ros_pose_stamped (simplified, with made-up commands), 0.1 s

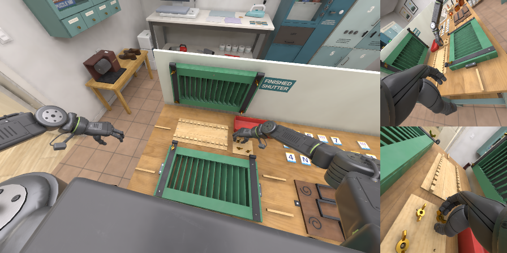R 542 -186 21, 1 -1 -100, 28 96 0, 26, tips 12 20 104, 20 59 105, 5 59 105, -8 34 56, -18 33 50. L 303 395 211, 0 0 -100, -51 86 0, 53, tips 13 -6 104, 20 -72 105, 6 -72 105, -8 -34 55, -18 -33 50. Base. Camera 124 17 689, 56 13 -82, 22 -98 0
right_pose: {position: {x: 0.5423, y: -0.1855, z: 0.0207}, orientation: {x: 0.144, y: 0.990, z: -0.002, w: 0.003}}
right_gripper: {position: 0.0264}
right_thumb: {thumb_x: 0.0122, thumb_y: 0.0198, thumb_z: 0.1040}
right_index: {index_x: 0.0201, index_y: 0.0585, index_z: 0.1051}
right_middle: {middle_x: 0.0052, middle_y: 0.0589, middle_z: 0.1053}
right_ring: {ring_x: -0.0079, ring_y: 0.0339, ring_z: 0.0559}
right_little: {little_x: -0.0180, little_y: 0.0325, little_z: 0.0497}
left_pose: {position: {x: 0.3034, y: 0.3948, z: 0.2113}, orientation: {x: -0.267, y: 0.964, z: 0.001, w: 0.001}}
left_gripper: {position: 0.0535}
left_thumb: {thumb_x: 0.0127, thumb_y: -0.0060, thumb_z: 0.1045}
left_index: {index_x: 0.0200, index_y: -0.0721, index_z: 0.1055}
left_middle: {middle_x: 0.0057, middle_y: -0.0721, middle_z: 0.1051}
left_ring: {ring_x: -0.0079, ring_y: -0.0339, ring_z: 0.0552}
left_little: {little_x: -0.0178, little_y: -0.0328, little_z: 0.0499}
base: {forward: 0.0000, left: 0.0000, turn_left: 0.000}

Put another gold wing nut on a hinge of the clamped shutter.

right_pose: {position: {x: 0.5425, y: -0.1856, z: 0.0198}, orientation: {x: 0.144, y: 0.990, z: -0.002, w: 0.004}}
right_gripper: {position: 0.0267}
right_thumb: {thumb_x: 0.0123, thumb_y: 0.0206, thumb_z: 0.1040}
right_index: {index_x: 0.0202, index_y: 0.0580, index_z: 0.1049}
right_middle: {middle_x: 0.0052, middle_y: 0.0575, middle_z: 0.1053}
right_ring: {ring_x: -0.0079, ring_y: 0.0340, ring_z: 0.0560}
right_little: {little_x: -0.0181, little_y: 0.0323, little_z: 0.0494}
left_thumb: {thumb_x: 0.0128, thumb_y: -0.0056, thumb_z: 0.1045}
left_index: {index_x: 0.0200, index_y: -0.0723, index_z: 0.1055}
left_middle: {middle_x: 0.0057, middle_y: -0.0716, middle_z: 0.1052}
left_ring: {ring_x: -0.0079, ring_y: -0.0339, ring_z: 0.0553}
left_little: {little_x: -0.0174, little_y: -0.0329, little_z: 0.0493}
base: {forward: 0.0000, left: 0.0001, turn_left: 0.000}
